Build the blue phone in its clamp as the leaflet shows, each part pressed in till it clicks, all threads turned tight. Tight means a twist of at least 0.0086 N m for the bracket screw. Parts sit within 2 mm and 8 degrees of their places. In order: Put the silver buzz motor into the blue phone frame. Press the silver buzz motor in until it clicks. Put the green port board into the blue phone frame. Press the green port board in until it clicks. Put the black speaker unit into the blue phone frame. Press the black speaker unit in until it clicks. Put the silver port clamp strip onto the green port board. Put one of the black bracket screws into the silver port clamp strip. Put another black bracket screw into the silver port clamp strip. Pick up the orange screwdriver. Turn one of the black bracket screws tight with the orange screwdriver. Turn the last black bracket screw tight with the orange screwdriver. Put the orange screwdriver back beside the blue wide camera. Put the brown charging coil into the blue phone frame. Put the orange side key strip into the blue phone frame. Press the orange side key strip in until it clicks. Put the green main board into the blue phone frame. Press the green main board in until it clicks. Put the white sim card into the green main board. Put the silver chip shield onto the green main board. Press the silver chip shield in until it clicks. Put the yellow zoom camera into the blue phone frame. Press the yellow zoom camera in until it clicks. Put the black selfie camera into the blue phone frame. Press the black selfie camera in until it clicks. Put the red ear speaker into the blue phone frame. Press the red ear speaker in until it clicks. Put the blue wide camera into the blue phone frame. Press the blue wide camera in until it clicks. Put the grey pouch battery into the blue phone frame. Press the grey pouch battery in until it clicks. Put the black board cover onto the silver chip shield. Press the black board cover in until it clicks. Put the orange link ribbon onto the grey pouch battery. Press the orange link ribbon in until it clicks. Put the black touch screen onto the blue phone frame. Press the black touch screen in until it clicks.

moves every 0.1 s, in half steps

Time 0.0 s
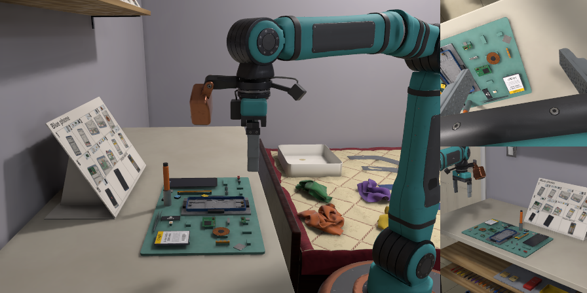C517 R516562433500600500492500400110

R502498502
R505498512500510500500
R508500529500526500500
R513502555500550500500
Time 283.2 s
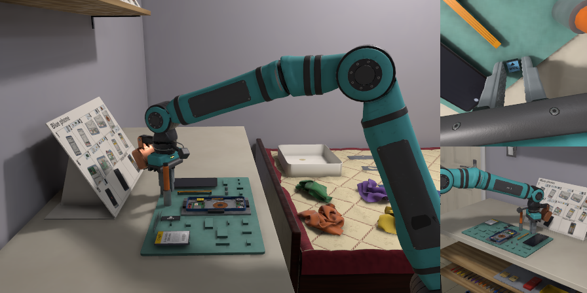C517 R459615517500600500450500414022

R502498499500500500491
hold
hold
hold
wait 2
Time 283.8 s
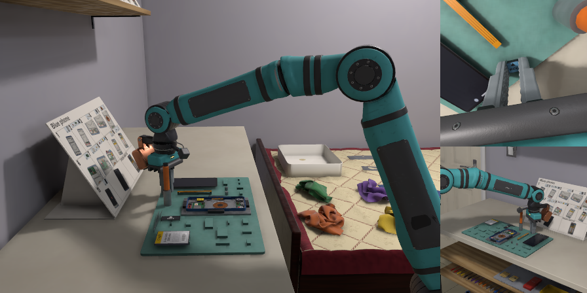C517 R459615517500600500450500414014

R503484498
R503472498
R503466498
R501470497501504502500
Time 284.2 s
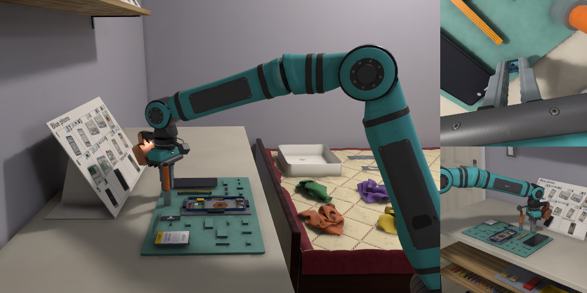C517 R459611517500600500450500414014

R506480494500518500500
R512488488500538500500
R520492483500566500500
R525494477500588500500
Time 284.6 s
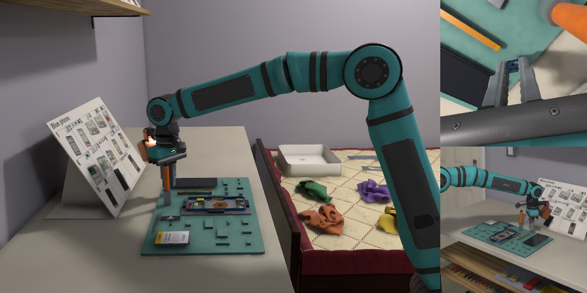C517 R461609515500600500434500425014

R528492475499600501500
R529492472499604502500
R531492472500606500500
R529494471500606500500
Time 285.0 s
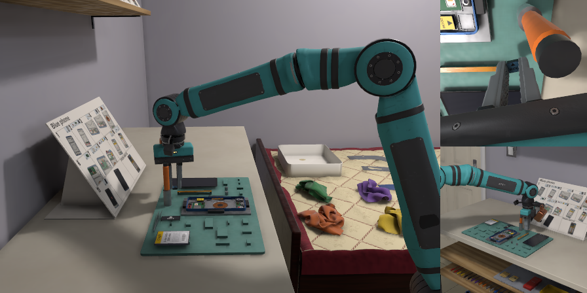C517 R465609511499600500402499478014

R531496472500606500500
R530496474500606500500
R530498475500608500500
R530496473500608500500
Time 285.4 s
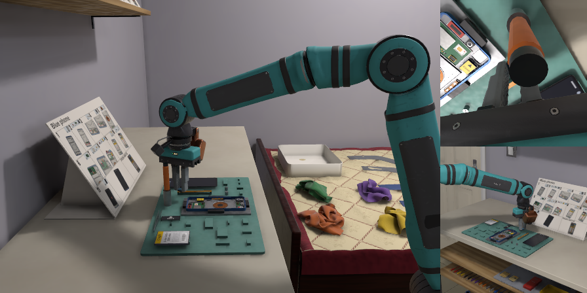C517 R470608507500600500409499542014

R531498472500608500500
R531500471497606499500
R530500474497606500500
R529500474498602499500
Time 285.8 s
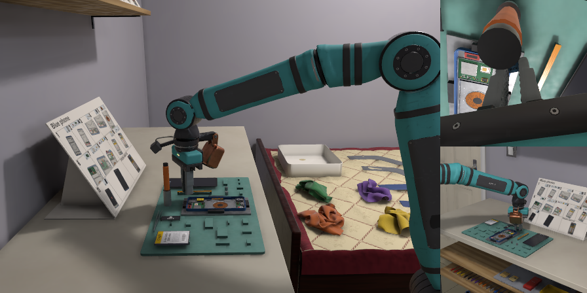C517 R476609501500600500461500592014

R525502479500588500500
R519502481500568500500
R512500488500540500500
R507498495500518500500
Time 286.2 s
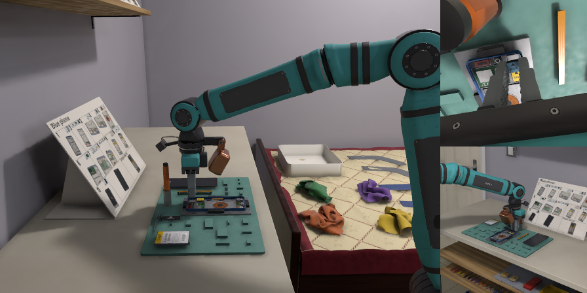C517 R479609499500600500498500600014

hold
hold
hold
R500502498
R500506498
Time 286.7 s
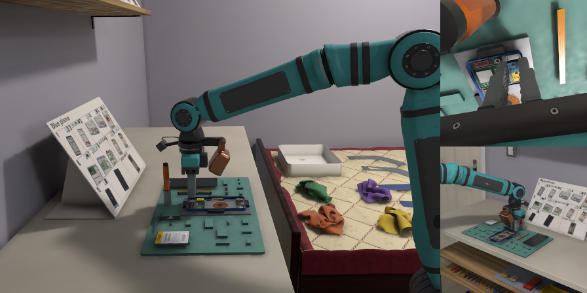C517 R479610499500600500499500600014

R500510498
R502510498
hold
R502502498500502500504
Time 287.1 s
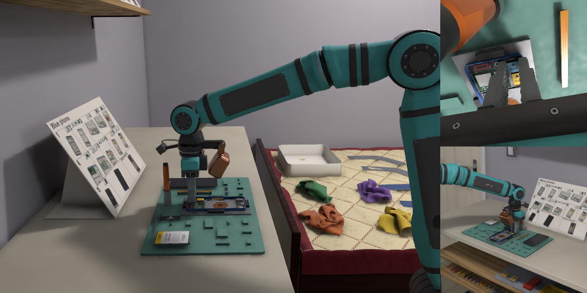C517 R479612499500600500499500600014

hold
hold
hold
R502496500500500500481
hold
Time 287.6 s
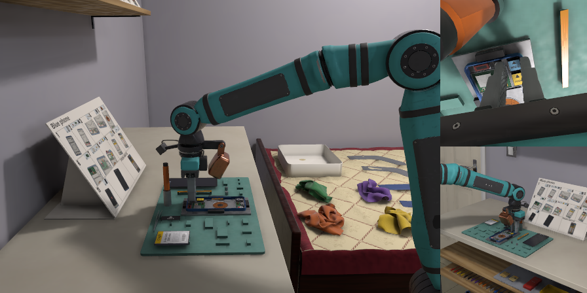C517 R479612499500600500499500600018

hold
hold
R502498496
R506498494
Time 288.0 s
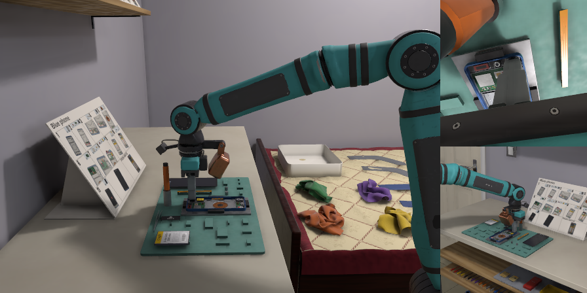C517 R479612499500600500499500600000

R506500492
R506502494
R502506496
R500508500
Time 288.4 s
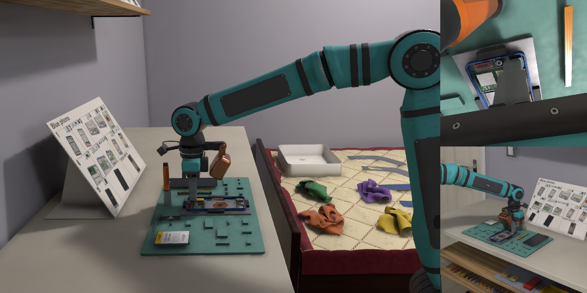C517 R480612498500600500499500600000

R500510500
R500512500
R500514500
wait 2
R500500500
